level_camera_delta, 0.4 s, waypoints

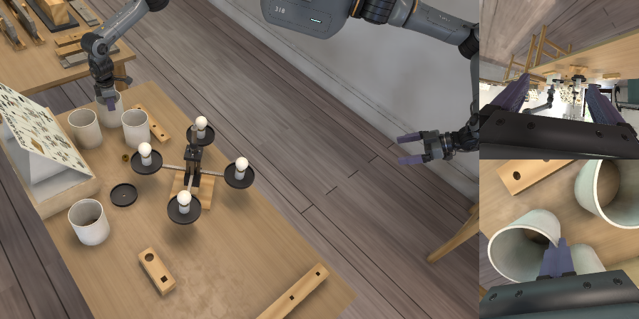R -411 1022 1056, 0 100 0, 42 0 -91, 3. L 679 835 777, -76 62 20, -26 0 -97, 94. Base. Camera 1145, 10 77 63, 99 -12 0

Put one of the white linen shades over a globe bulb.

R523368494500448500497 L500500500500500500501 B500500500
